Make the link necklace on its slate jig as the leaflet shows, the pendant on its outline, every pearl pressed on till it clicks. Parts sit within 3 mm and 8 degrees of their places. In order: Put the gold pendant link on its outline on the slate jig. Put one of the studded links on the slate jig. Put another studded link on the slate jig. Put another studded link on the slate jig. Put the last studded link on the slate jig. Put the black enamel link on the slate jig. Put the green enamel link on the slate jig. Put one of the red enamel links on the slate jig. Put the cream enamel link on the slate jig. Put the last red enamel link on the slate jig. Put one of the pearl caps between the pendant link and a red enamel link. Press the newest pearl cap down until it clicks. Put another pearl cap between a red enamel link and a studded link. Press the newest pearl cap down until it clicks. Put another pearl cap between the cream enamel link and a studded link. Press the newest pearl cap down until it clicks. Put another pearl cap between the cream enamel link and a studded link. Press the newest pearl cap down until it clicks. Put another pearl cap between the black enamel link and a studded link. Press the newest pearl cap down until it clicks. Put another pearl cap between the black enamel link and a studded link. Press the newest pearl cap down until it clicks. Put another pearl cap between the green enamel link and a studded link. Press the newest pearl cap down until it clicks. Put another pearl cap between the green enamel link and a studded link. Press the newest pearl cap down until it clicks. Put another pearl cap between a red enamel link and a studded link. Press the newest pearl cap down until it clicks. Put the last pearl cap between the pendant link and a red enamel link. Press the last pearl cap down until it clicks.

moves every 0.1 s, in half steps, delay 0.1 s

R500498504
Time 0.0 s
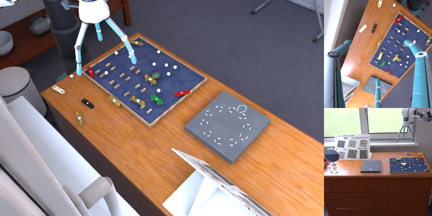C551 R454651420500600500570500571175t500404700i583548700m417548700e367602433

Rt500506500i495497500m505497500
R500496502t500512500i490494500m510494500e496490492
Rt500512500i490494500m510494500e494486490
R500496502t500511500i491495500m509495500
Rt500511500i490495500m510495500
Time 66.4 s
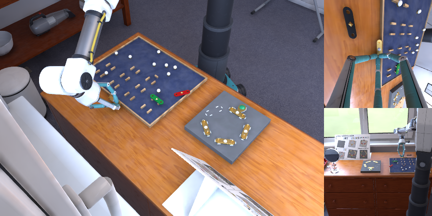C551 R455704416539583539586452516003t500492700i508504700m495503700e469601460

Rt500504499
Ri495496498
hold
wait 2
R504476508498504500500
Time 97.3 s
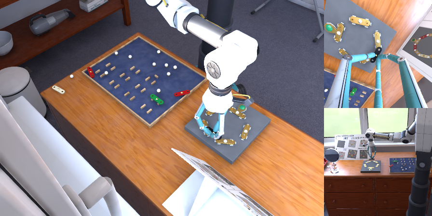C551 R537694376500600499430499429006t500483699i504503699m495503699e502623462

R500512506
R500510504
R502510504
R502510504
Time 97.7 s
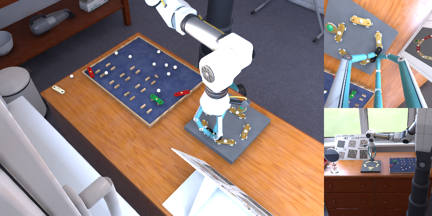C551 R537696376504600501431504428006t500483699i504503699m495503699e502623462

R500512504
R500510504i486491493
R500506502t500508497i493495495m507495496
R502502502t500500499i506502499m494502499
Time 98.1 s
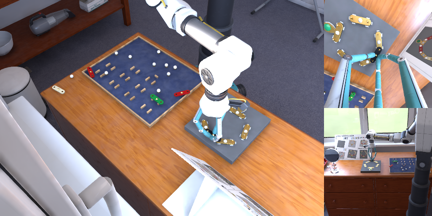C551 R537699376505600501431504428006t500483699i504504699m496504699e502623462

Rt500494501i515507501m485507501
Rt500492501i516508501m485508501
Rt500494501i511506501m490506501
hold
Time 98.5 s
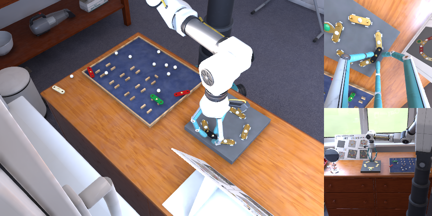C551 R538699376505600501431504428031t500477699i518511699m481511699e503623462

hold
hold
R502496506
R504494508
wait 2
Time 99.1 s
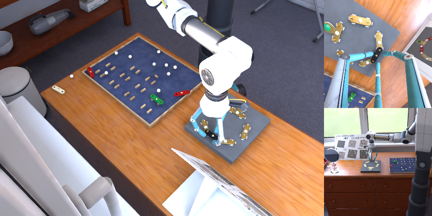C551 R538699377505600501431504428034t500476699i520512699m480512699e503623462

hold
hold
R500478504
R494460508
R470454528e456496515
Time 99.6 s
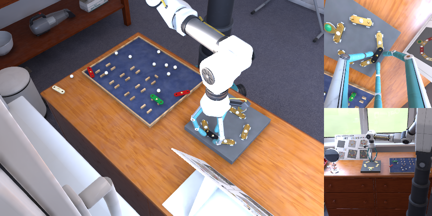C551 R538699377505600501431504428034t500476699i520512699m480512699e502623463

R445464555e431504537
R421476575500500502500e411508559
R409488588e405510572
R406494592502502504500e405506578
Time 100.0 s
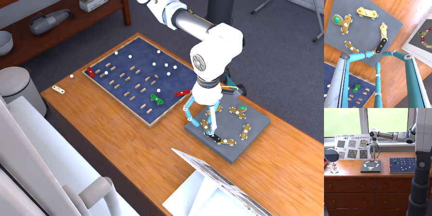C551 R532692382504600501430503428034t500476699i520512699m480512699e492624469

R406496592
R406496592
R406496592500500504500
R406498592
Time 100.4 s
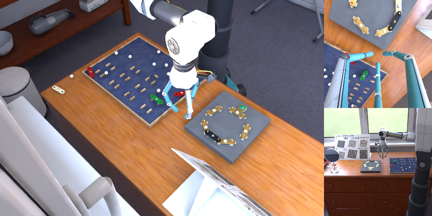C551 R516692397503600501430502429034t500476699i520512699m480512699e476625483

R409500590500500504500
R417510581
R429520569
R453530549
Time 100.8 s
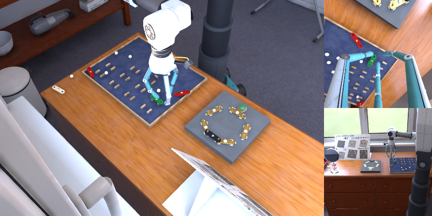C551 R498692414501600500430501429034t500476699i520512699m480512699e463622499

R474534526500502502500
R492526512
hold
hold
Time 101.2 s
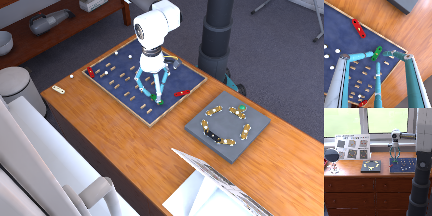C551 R492697420501600500429501429034t500476699i520512699m480512699e460622506

hold
R500498502
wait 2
R502504502
R502510502
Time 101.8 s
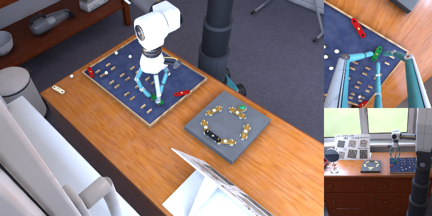C551 R492698420500600500429500429034t500476699i520512699m480512699e460622506

R502514502500498500500
R502514502
R502510502
R502508502
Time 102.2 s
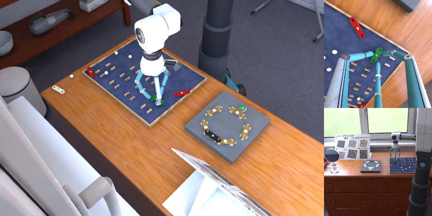C551 R492701420500600501430501429034t500476699i520512699m480512699e461623506

hold
hold
hold
Rt500503500i498499500m502499500
Rt500505500i496498500m504498500
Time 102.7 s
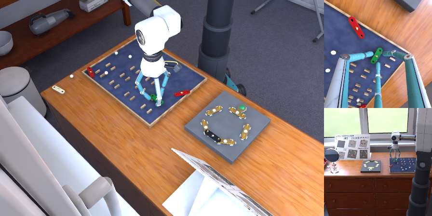C551 R492702420500600501430501429034t500476699i520512699m480512699e461623506

Rt500505500
Rt500505500i496498500m504498500
Rt500505500i496498500m504498500
Rt500501500i496497500
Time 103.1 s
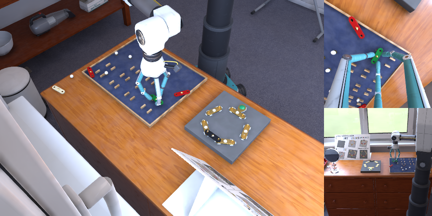C551 R492702420500600501430501429025t500482700i516510699m484510699e461623506

Rt500499500i496497500m504497500
Ri496497500
Ri496497500m504497500
Ri495497500m504497500
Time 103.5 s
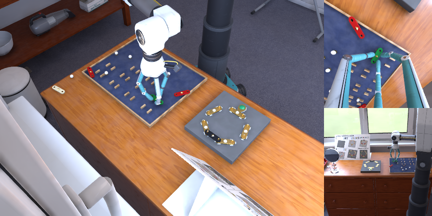C551 R492702420500600500430501429020t500481700i512508700m487508699e461623506

Ri495496500m504497500
Ri495496500m504497500
Ri494496499m505496499
Ri494495499m505496499
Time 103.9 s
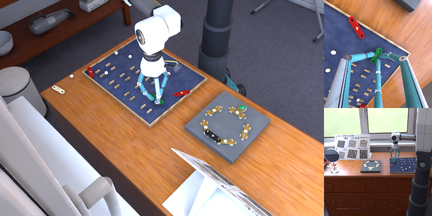C551 R492702420500600500430500429015t500480700i508506701m491506700e461623506

Rm505496499
hold
Rt500504499i496496498m502498499
Rt500509497i490493495m508495496
Rt500510497m509494496
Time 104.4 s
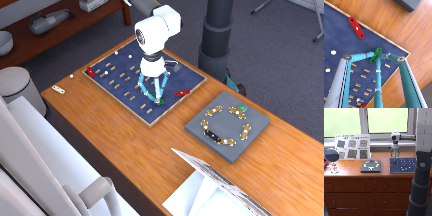C551 R492702420500600500430500429010t500480700i505504700m494504700e461623506

Ri490493495
Rt500507498i489493495m510494496
Rt500508497i488492494m511493495
Rt500510497i487491494m513492494
Rt500511497i485490493m514492494
Rm515491493
R502490504
R502474504498498502500
R514454494498488502500t500512496
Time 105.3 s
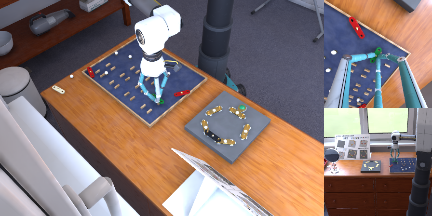C551 R492702420500600501430501429006t500483699i503503699m495503699e461623506

R536438477498476500500
R561440459500464500500
R585456443500454500500
R599474434502448500500
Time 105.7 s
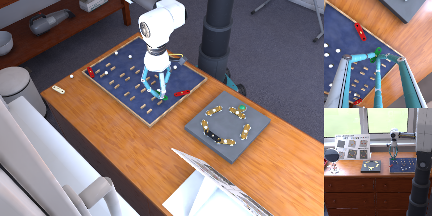C551 R497693417500600499438499421006t500483699i503503699m495503699e461621501

R607486430500446498500
R607492428500444498500
R609494430500442498500
R609496430500442498500
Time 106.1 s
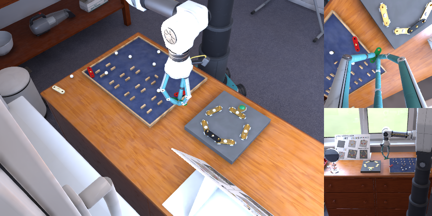C551 R514691405500600500466500406006t500483699i503503699m495503699e469621484

R609496430498442498500
R607496428498444498500
R609496428498444498500
R609494428498444498500
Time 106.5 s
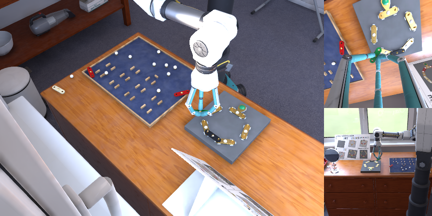C551 R532691392501600501499501400006t500483699i503503699m495503699e483620469

R609494428498446498500
R601496432498450500500
R593498440498456500500
R573504453498466500500
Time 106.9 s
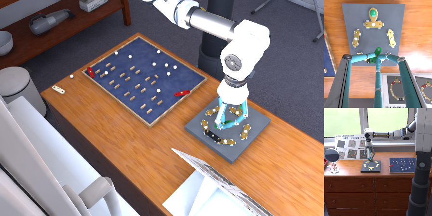C551 R550691379501600501531501405006t500483699i503503699m495503699e500617456

R548514471498478500500
R524518486498488498500
hold
hold
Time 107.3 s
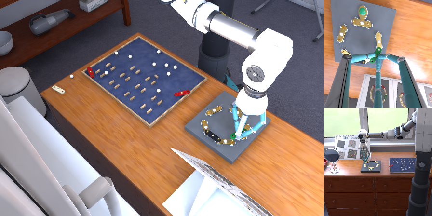C551 R560693373501600501546501411006t500483699i503503699m495503699e511614450

hold
hold
R500504504502500502500
R500510504506500502500
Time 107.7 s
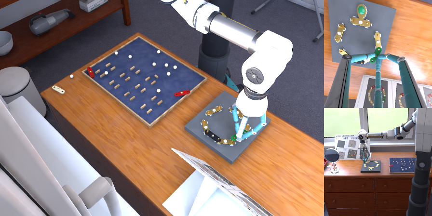C551 R561694372502600501547500412006t500483699i503503699m495503699e511614450

R502512504
R502512502
R502510502
R500510502
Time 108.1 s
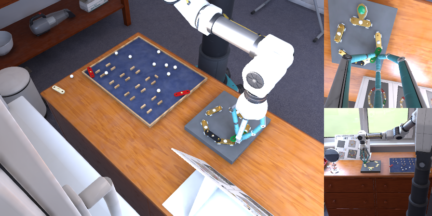C551 R560696373501600504547503412006t500483699i503503699m495503699e514613450

R500510502
R500510504
R500506504t500507498i492494495m507495496
Rt500499500i506502499m494503499
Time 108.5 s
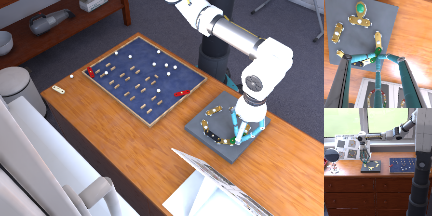C551 R560698373501600504547503412006t500483699i503503699m495503699e515613450

Rt500494501i516508500m486508501
Rt500493501i516508501m486508501
hold
hold
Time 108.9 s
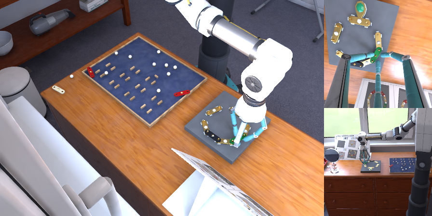C551 R560699373501600504547503412028t500478699i517510699m483510699e515614450

hold
hold
R500496506
R498494508
hold
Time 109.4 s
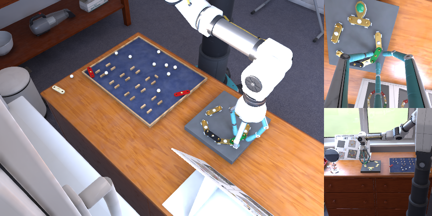C551 R560699373501600504547503412034t500476700i520512699m480512699e515614450

hold
hold
hold
R500478504500502500500i501500500m499500500
R496462508
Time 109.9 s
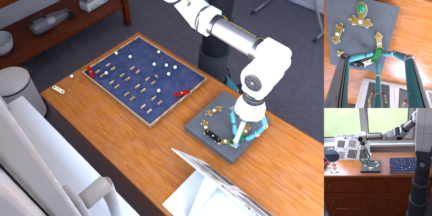C551 R560699373501600504547503412034t500476700i520512699m480512699e514614450

R479456530498504498500
R455464559498508496500
R435476583496510496500e381524558
R424486597496512494500
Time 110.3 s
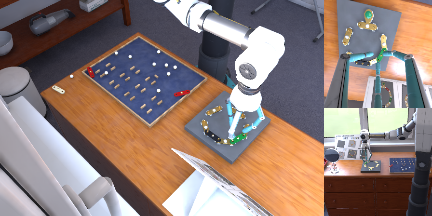C551 R556692379502600502544501410035t500476700i521512700m479512699e506616453

R422494601496514494500
R422498603496514494500
R422496603496514496500
R420496603496514496500
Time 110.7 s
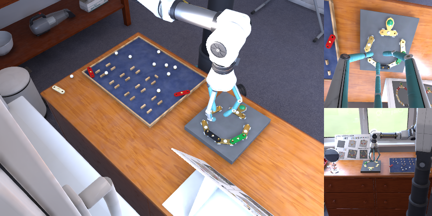C551 R544692393505600499537497407035t500476700i521512700m479512699e484619467

R420496603496514496500
R422498603496514494500
R422500603494512494500
R424504601494512496500
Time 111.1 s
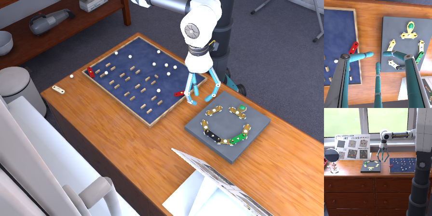C551 R528692412508600495528492404035t500476700i521512700m479512699e464616483

R433514589496510496500
R447526573496510498500
R467536547
R482538524498504500500
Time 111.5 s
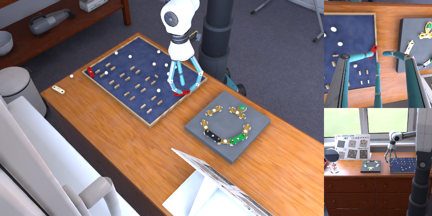C551 R517695426510599491522489403035t500476700i521512700m479512699e450609498

R494526510500502500500
hold
hold
hold
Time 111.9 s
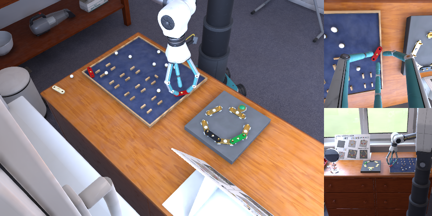C551 R516699428510599491521489403035t500476700i521512700m479512699e449609502

hold
R504506502
R506512502498502500500
R506516502
R504516502
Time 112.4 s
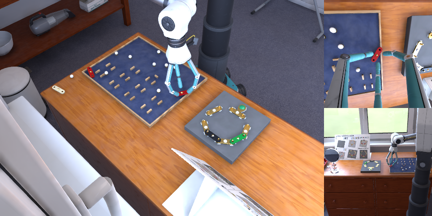C551 R516701428510599490520488403035t500476700i521512700m479512699e450610502

R502512500
R502510500
hold
hold
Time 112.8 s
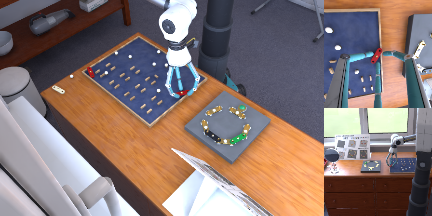C551 R517703428510599490520488403035t500476700i521512700m479512699e451612503

hold
Rt500503500i497499500m502499500
Rt500505500i496498500m504498500
Rt500505500i496498500
Rt500505500i496497500m504498500
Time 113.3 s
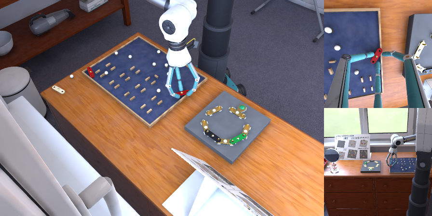C551 R517703428510599490520488403028t500480700i518510699m482510699e451612503

Rt500505500i496497500m504498500
Rt500500499i495497500
Rt500500499m504497500
Ri495496499m504497500
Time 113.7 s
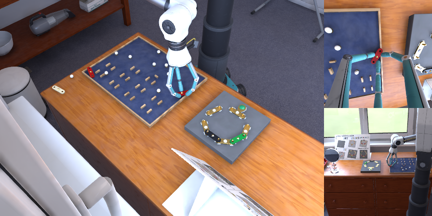C551 R517703428510599490520488403022t500482700i515509700m485509699e451612503

Rt500499500i495496499m504497500
Ri495497500m504497500
Ri495497500m505497500
Ri496497500m505497500
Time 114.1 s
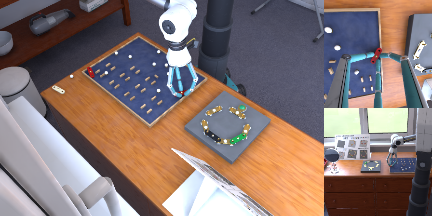C551 R517703428510599490520488403018t500480699i510506700m489507700e451612503

Ri495496499m505496499
Ri495496499m505495499
Rt500501500i495496499m505496499
Rt500501500i499498500m501498500
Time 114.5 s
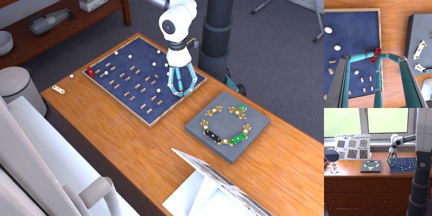C551 R517703428510599490520488403012t500478700i506504700m494505700e451612503

Rt500506498i494495497m506495497
Rt500508497i491494495m509493495
Rt500508498i491494496
Ri491494496
Rt500506499i490494496m510494496
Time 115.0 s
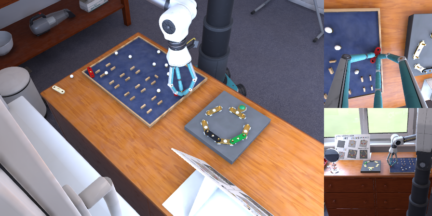C551 R517703428510599490520488403006t500482698i504502699m495503699e451612503

Rt500507498i489494495m511493495
Rt500509498i487493495m512492495
Rt500510497i486492494m514491494
Ri485491493
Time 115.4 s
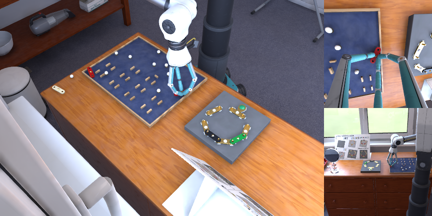C551 R517703428510599490520488403006t500482698i504503699m496503699e451612503

R502492502m514491493
R500478504
R510456498502506500500
R526434488504514502500
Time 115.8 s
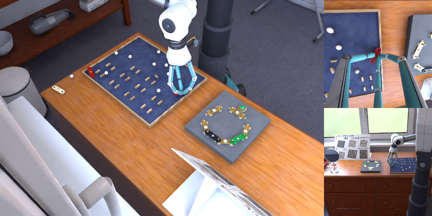C551 R517702428510599490520488403006t500482698i503503699m495503699e451611503

R549430469506522504500
R575442455508526506500
R593462442510530506500
R605478436510532506500
